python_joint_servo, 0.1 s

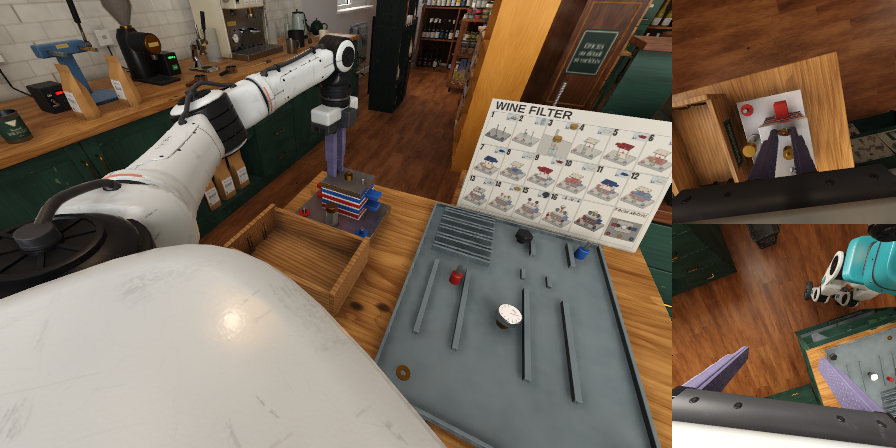R joints 170 54 -141 83 126 -115 17, 360 -421 419, 0 0 -100, 0 100 0, 128. L joints 83 63 -68 53 78 -101 -80, 494 586 136, 0 0 -100, 93 37 0, 22. Torso joints 389. Base. Head 54 41. Camera 119 68 506, 44 61 -66, 81 -59 0
right.servo_j([2.959, 0.941, -2.466, 1.450, 2.199, -2.007, 0.303])
right.gripper.move(0.128)
left.servo_j([1.452, 1.094, -1.189, 0.926, 1.355, -1.759, -1.391])
left.gripper.move(0.022)
torso.move(0.389)
base.move(0.000, 0.000, 0.000)
head.move(0.943, 0.721)

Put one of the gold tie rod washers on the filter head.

right.servo_j([2.955, 0.936, -2.465, 1.447, 2.202, -2.005, 0.304])
left.servo_j([1.438, 1.088, -1.190, 0.910, 1.356, -1.744, -1.398])
left.gripper.move(0.032)
